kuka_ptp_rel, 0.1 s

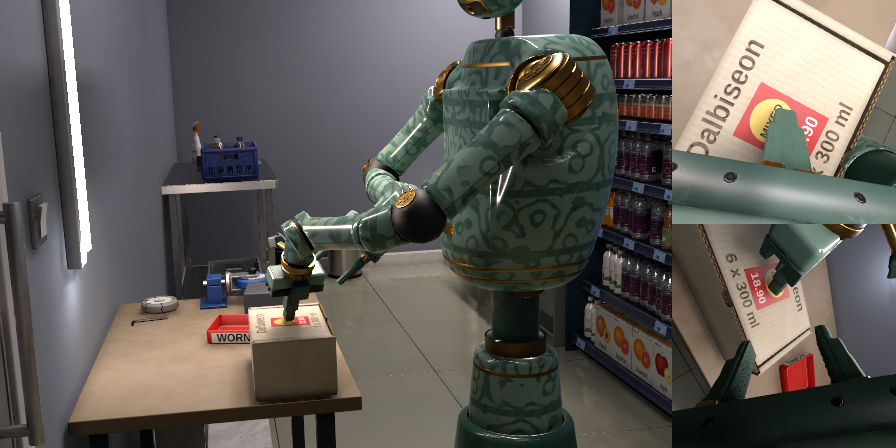R joints 37 41 -88 130 19 -104 35, 365 -127 1017, 77 4 -64, 64 -6 76, 61. L joints 51 4 -75 65 77 -64 -7, 465 -85 936, 11 -46 -88, -98 -21 -2, 0. Torso joints 499. Base. Camera 651 1542 1417, -17 -97 -18, -98 18 -4

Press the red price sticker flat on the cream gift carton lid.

R: PTP_REL {A1 1.19, A2 2.99, A3 0.73, A4 2.87, A5 3.09, A6 1.21, A7 -0.76}
R: GRIP(69.5)
L: PTP_REL {A1 -0.03, A2 0.25, A3 -0.06, A4 0.58, A5 -0.12, A6 -0.15, A7 0.42}
SET_torso({t1 -0.8})
